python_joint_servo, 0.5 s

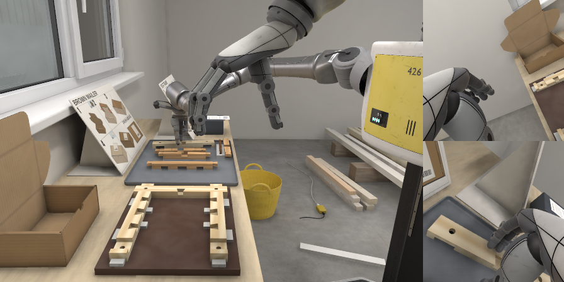R joints 55 76 -72 87 63 -90 130, 605 -627 45, 1 7 -100, -21 -97 -7, 50, tips 13 17 134, 25 81 136, 7 85 136, -11 43 71. L joints 93 72 -66 106 -101 80 -123, 603 202 331, 0 0 -100, -100 0 0, 104, tips 9 10 133, 25 -112 135, 6 -113 135, -11 -113 131. Torso joints 614. Base. Camera 743 645 448, -21 -93 -31, -98 22 1
right.servo_j([0.961, 1.327, -1.259, 1.517, 1.096, -1.567, 2.266])
right.gripper.move(0.050)
right.move_thumb(0.013, 0.017, 0.134)
right.move_index(0.025, 0.081, 0.136)
right.move_middle(0.007, 0.085, 0.136)
right.move_ring(-0.011, 0.043, 0.071)
left.servo_j([1.624, 1.259, -1.145, 1.855, -1.760, 1.401, -2.151])
left.gripper.move(0.104)
left.move_thumb(0.009, 0.010, 0.133)
left.move_index(0.025, -0.112, 0.135)
left.move_middle(0.006, -0.113, 0.135)
left.move_ring(-0.011, -0.113, 0.131)
torso.move(0.614)
base.move(0.000, 0.000, 0.000)

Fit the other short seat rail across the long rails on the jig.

right.servo_j([0.957, 1.330, -1.278, 1.492, 1.045, -1.573, 2.253])
right.gripper.move(0.037)
right.move_thumb(0.014, 0.023, 0.134)
right.move_index(0.026, 0.079, 0.136)
right.move_middle(0.007, 0.079, 0.136)
right.move_ring(-0.012, 0.043, 0.071)
left.servo_j([1.624, 1.260, -1.145, 1.856, -1.760, 1.402, -2.150])
